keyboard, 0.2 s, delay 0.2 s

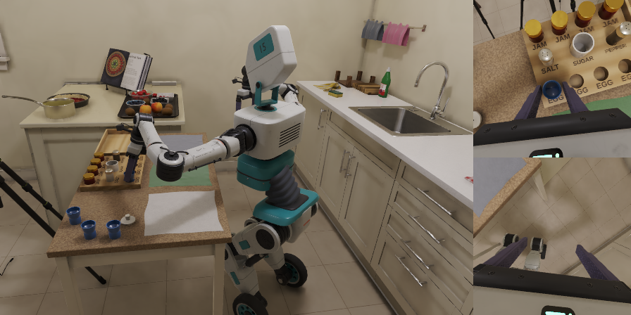R 80 604 1772, 0 100 0, 63 0 77, 128. L -426 693 1217, -31 95 0, -2 0 100, 55. Base. Camera 744, 2 44 90, 100 -4 0

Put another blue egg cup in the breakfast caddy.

L> r7
